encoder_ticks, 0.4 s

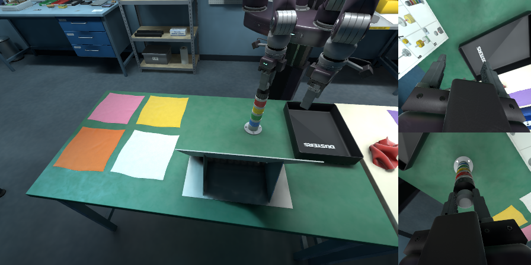R joints -42 51 8 76 0 44 -48, 431 147 1069, 1 1 -100, 100 1 1, 33. L joints 19 33 12 103 0 32 -109, 437 323 1094, 0 0 -100, -100 -1 0, 71. Torso joints 886. Base. Camera 1045 413 1503, -44 -49 -76, -71 70 -4
1566,2631,2140,2907,2043,2551,1504,33,2270,2425,2182,3220,2049,2410,805,71,886,0,0,2048

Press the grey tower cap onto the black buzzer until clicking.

1566,2638,2144,2906,2043,2540,1504,0,2270,2425,2182,3220,2049,2410,805,71,886,0,0,2048
